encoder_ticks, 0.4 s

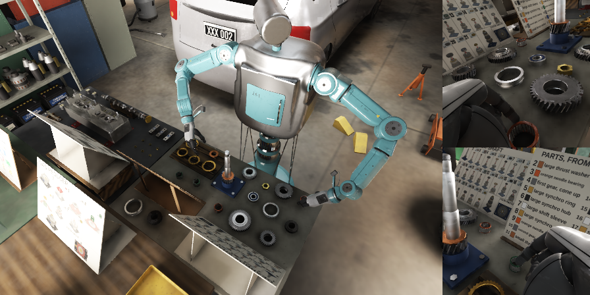R joints 16 63 -34 121 63 -41 35, 400 -200 132, -13 49 -86, 97 25 0, 50, tips 15 2 124, 15 91 125, 6 44 75. L joints 18 74 -55 89 138 -36 -57, 333 347 21, -26 -43 -87, -86 51 0, 33, tips 15 -14 125, 15 -80 125, 6 -44 74. Torso joints 350. Base. Camera 1062 423 1105, -54 -40 -74, -56 83 -4
2231,2767,1664,3422,2765,1587,2446,50,15,2,124,15,91,125,6,44,75,2257,2891,1422,3059,3619,1641,1395,33,15,-14,125,15,-80,125,6,-44,74,350,0,0,2048

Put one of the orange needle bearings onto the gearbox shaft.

2231,2767,1664,3422,2765,1587,2446,50,15,3,124,15,91,125,6,44,75,2256,2893,1423,3061,3620,1641,1395,19,15,-24,125,15,-70,125,6,-44,74,350,0,0,2048
